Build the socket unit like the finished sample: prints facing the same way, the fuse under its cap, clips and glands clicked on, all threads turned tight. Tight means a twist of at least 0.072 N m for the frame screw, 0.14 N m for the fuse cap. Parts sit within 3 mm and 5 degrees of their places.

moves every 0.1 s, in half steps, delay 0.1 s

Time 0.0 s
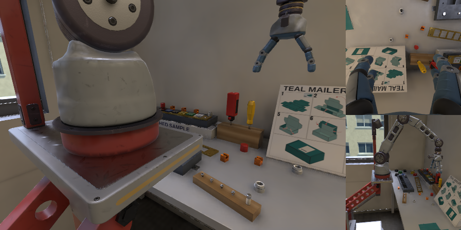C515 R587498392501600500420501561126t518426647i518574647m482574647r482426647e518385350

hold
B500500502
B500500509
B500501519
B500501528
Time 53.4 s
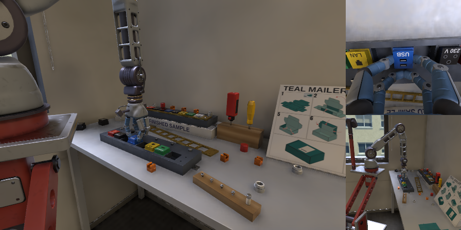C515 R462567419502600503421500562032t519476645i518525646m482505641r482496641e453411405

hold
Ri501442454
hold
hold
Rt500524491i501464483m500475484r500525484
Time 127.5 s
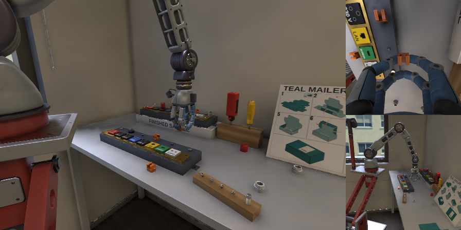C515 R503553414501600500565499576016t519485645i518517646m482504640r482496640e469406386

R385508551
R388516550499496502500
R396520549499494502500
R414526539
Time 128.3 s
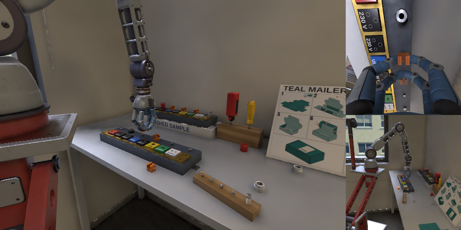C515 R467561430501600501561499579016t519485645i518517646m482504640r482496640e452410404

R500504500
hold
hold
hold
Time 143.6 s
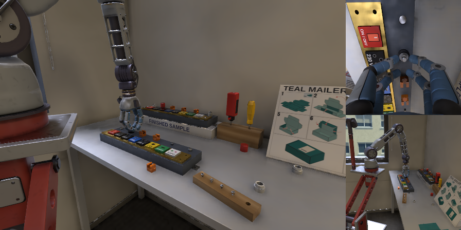C515 R451563441504600503560495580021t519484646i518521646m482515646r482485646e438411411

R500476500497500505500t500494500i500505500m500506500r500494500
R504466493498506506500t500491500i500508500m500509500r500491500
R509466479499514504500
R517470453499530502500i500503500m500505500
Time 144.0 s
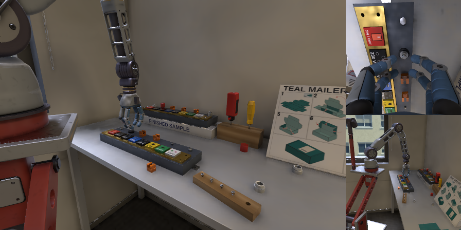C515 R451558440501600502563498578034t519476646i518527646m482523646r482477647e439407407

R529474423500548500500i500499500r500498500
R539482398500562500500
R542490389500572500500i500498500
R544496387500578500500
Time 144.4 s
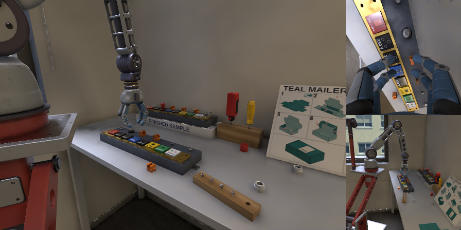C515 R458554423501600501587498549037t519474646i518527646m482526646r482474647e446400397

R544502387500580500500
R542508389500578500500
R541512388500578500500
R541520388500578500500
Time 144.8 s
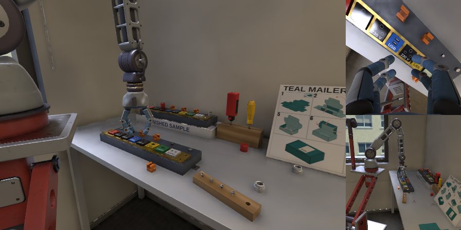C515 R467555399501600501600499493036t519474646i518526646m482526646r482474647e459399385

R541528391500574500500
R537538404500564500500
R527546427500552500500
R517546456498536499500
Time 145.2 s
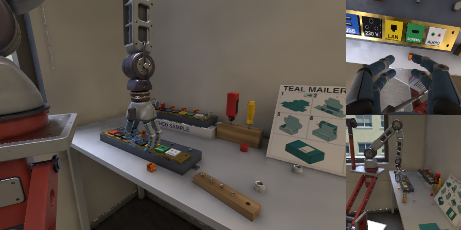C515 R476561377501600502583500445036t519474646i518526646m482526646r482474647e477406375

R508536481498520499500
R501522496
R500510500500502500500
hold
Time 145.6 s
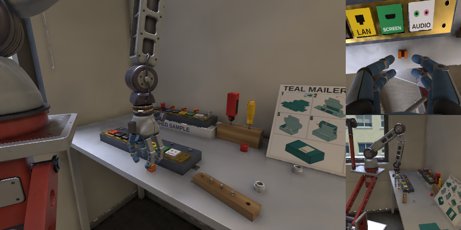C515 R477568373502600501575499434036t519474646i518526646m482526646r482474647e482411376

hold
hold
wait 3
R500512500
R499522502
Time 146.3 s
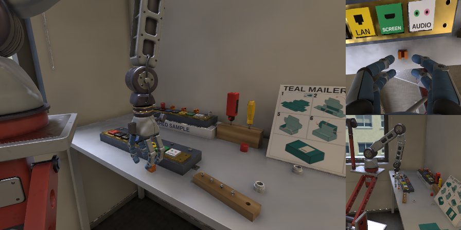C515 R477568373502600501575499434036t519474646i518526646m482526646r482474647e483412376

R499528502
R500528500
R500522500
R500514500t500501500i500499500m500499500r500502500
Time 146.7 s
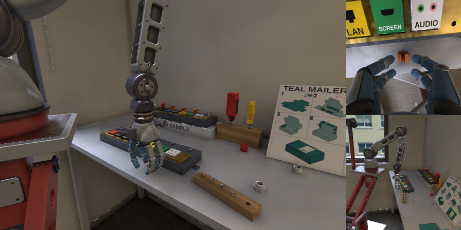C515 R477574373501600501575500434036t519474646i518526646m482526646r482474647e486418378

Rt500504500i500495500m500495500r500505500
R500502500t500507500i500492500m500492500r500508500
Rt500510500i500490500m500489500r500510500
Rt500510500i500490500m500490500r500505500
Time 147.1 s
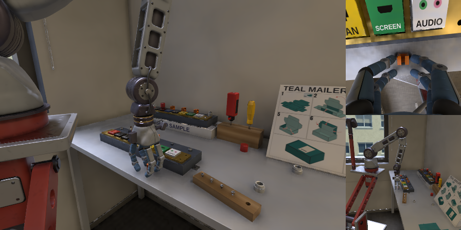C515 R477575373501600501575500434025t519480646i518521646m482520647r482480647e487419379

Rt500499500i500501500m500495500r500505500
Rt500508497i500487495m500490496r500511496
Rt500525487i500463480m500468481r500534481
Rt500539475i500449461m500454462r500547462
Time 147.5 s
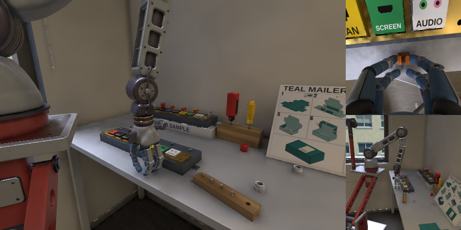C515 R477575373501600501575500434019t519483646i518518646m482508644r482491644e487419379

Rt500542470i500446453m500457460r500543460
R500498500500498500500t500541471i500446454m500458462r500542462
R500484500500496500500t500540473i500446455m500459463r500541463
R502468501500492500500i500446454
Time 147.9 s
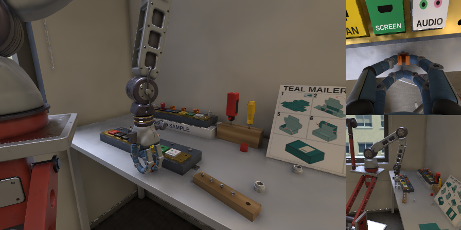C515 R477575373501600501576500435016t519485645i518517646m482504642r482495642e486418378

R506454506500476500500t500540473i500445454r500542462
R508448513498458499500
R516450523498448499500
R523458530499446502500
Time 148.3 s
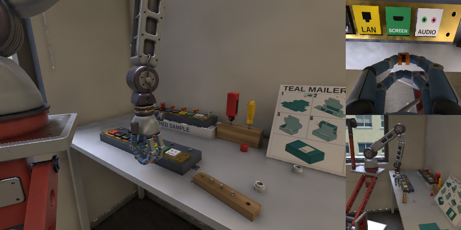C515 R479565375502600501588498453016t519485645i518517646m482504642r482495642e478407375

R531466537499440502500
R533470544500436500500
R539476550500430500500
R542484552498426499500
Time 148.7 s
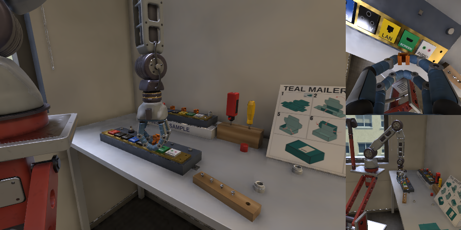C515 R485558384501600501600499497016t519485645i518517646m482504642r482495642e472402375

R543492555500426500500
R545496556500426500500
R545504556500428500500
R541512554501434498500
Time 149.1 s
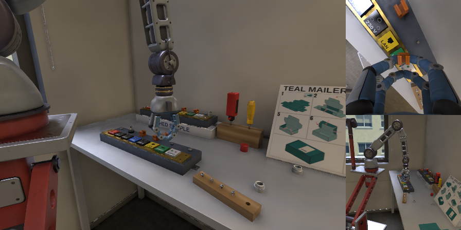C515 R495556395501600501587498550016t519485645i518517646m482504642r482495642e472404379

R532520543501446498500
R523524530500460500500
R513526516500474500500
R506522506501486498500
